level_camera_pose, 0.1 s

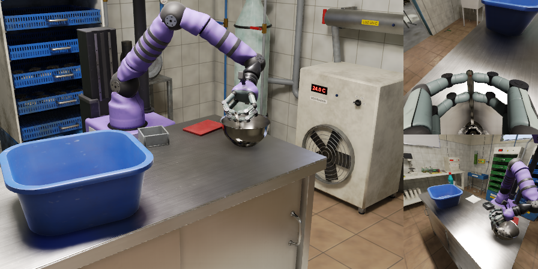R 112 492 1472, -31 58 -76, -92 2 39, 6, tips 18 -12 130, 18 10 130, -18 10 131, -18 -10 131. Camera 619, 0 35 94, 100 1 0
R528623618469558424408502539006t500500500i500500500m500500500r500500500

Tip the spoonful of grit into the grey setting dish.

R529625620472566431408501539000t500508495i500489494m500487492r500513492
